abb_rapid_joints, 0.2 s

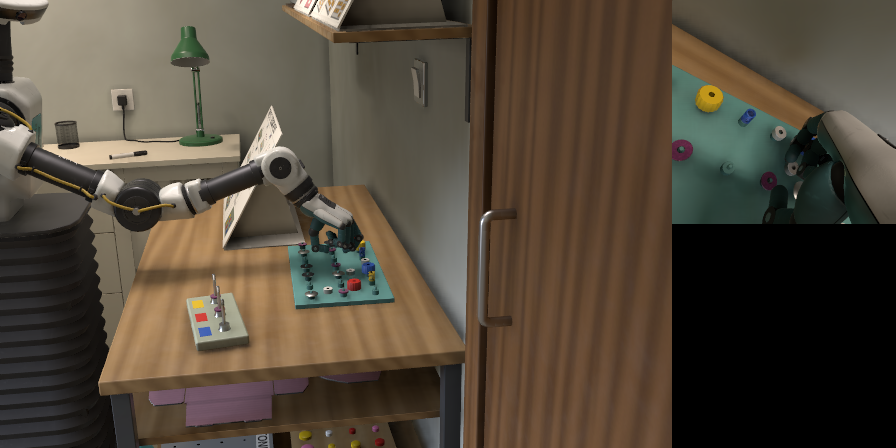R joints 63 2 54 -6 -73 12, 733 -274 43, 0 0 -100, 97 -23 0, 14, tips 18 26 106, 17 67 107, 6 43 74, -9 40 66, -22 39 59. Torso joints 238. Base. Camera 552 -1772 594, 12 95 -30, 99 -13 -3
MoveAbsJ [63.1,2.1,54.0,-6.1,-73.2,11.6], vmax, fine, tool0;
g_MoveTo 14.3;
Set_thumb [17.5,26.1,106.5];
Set_index [17.3,67.4,107.4];
Set_middle [6.3,43.4,73.8];
Set_ring [-9.5,40.2,65.6];
Set_little [-21.6,39.3,59.3];
Set_torso [238.2];
Set_base [0.0,0.0,0.0];

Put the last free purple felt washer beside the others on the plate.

MoveAbsJ [62.1,2.2,52.4,-6.2,-70.6,12.0], vmax, fine, tool0;
g_MoveTo 14.5;
Set_index [17.3,67.3,107.4];
Set_middle [6.4,43.5,73.7];
Set_little [-21.5,39.3,59.4];
